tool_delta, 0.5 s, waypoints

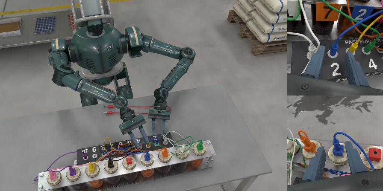R -12 1010 582, 47 50 -73, -84 0 -54, 36. L 66 1134 714, -10 51 -86, -99 0 12, 36. Base. Camera 2050, 0 76 65, 100 1 0

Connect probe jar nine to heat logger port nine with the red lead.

R467523385531463474500 L482539447528463476500 B500500500
